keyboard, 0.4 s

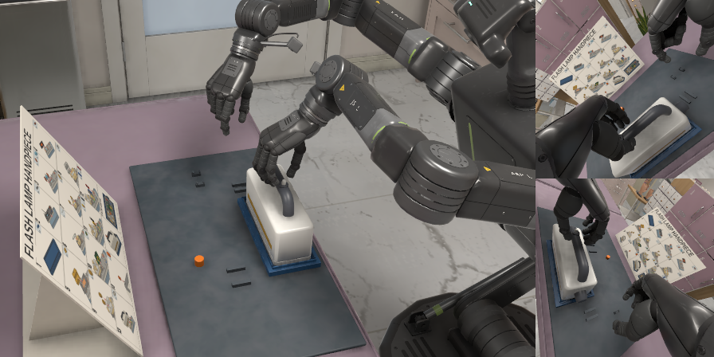R -44 785 1242, 0 100 0, -54 0 -84, 26, tips 14 19 124, 15 76 126, 6 44 74, -10 40 66, -21 39 60. L 47 789 1078, 2 100 -3, 99 -2 17, 25, tips 16 -26 124, 21 -66 125, 4 -66 126, -12 -63 121, -28 -62 109. Camera 950, 2 60 80, 100 -3 0

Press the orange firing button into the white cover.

R> a23 f27 s107 e4 x1 L> d33 r26 s95 i1 e13 z4 thumb -1 -1 0 ring 0 -1 0 little 1 -4 0
